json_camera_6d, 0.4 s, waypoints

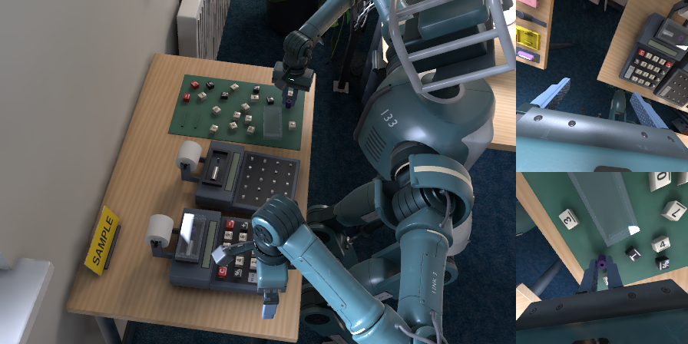R 93 -213 1616, -7 60 80, -96 -26 12, 16. L 15 199 982, -6 61 79, -4 -80 60, 110. Base. Camera 1963, 7 -61 -79
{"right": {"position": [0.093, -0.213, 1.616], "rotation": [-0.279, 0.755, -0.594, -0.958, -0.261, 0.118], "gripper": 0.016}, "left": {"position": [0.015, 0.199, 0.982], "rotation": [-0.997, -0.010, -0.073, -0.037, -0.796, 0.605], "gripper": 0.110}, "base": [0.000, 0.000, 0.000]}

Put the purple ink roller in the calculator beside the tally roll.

{"right": {"position": [0.093, -0.218, 1.609], "rotation": [-0.278, 0.754, -0.595, -0.958, -0.260, 0.119], "gripper": 0.006}, "left": {"position": [0.015, 0.199, 0.982], "rotation": [-0.997, -0.010, -0.073, -0.037, -0.796, 0.605], "gripper": 0.110}, "base": [0.000, 0.000, 0.000]}
